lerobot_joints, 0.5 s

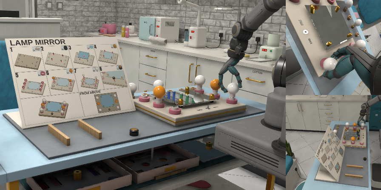R joints 72 8 53 122 0 45 -40, 373 -100 943, -41 -16 -90, 84 32 -44, 48, tips 13 9 105, 20 69 106, 5 70 106. Torso joints 538. Base. Camera -549 951 1234, 80 -55 -24, -56 -83 4
{"j1.pos": 71.6, "j2.pos": 8.4, "j3.pos": 53.3, "j4.pos": 121.5, "j5.pos": -0.1, "j6.pos": 44.9, "j7.pos": -39.9, "grip.pos": 60, "thumb_x.pos": 12.9, "thumb_y.pos": 8.8, "thumb_z.pos": 104.8, "index_x.pos": 19.9, "index_y.pos": 69.4, "index_z.pos": 105.5, "middle_x.pos": 5.4, "middle_y.pos": 69.6, "middle_z.pos": 105.6, "t1.pos": 537.6, "forward.pos": 0.0, "left.pos": 0.0, "turn_left.pos": 0.0}

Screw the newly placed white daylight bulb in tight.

{"j1.pos": 80.1, "j2.pos": 17.7, "j3.pos": 67.5, "j4.pos": 118.4, "j5.pos": -7.7, "j6.pos": 57.5, "j7.pos": -102.3, "grip.pos": 60, "thumb_x.pos": 12.9, "thumb_y.pos": 8.2, "thumb_z.pos": 104.8, "index_x.pos": 19.9, "index_y.pos": 69.6, "index_z.pos": 105.5, "middle_x.pos": 5.4, "middle_y.pos": 69.7, "middle_z.pos": 105.6, "t1.pos": 538.1, "forward.pos": 0.1, "left.pos": 0.1, "turn_left.pos": 0.0}
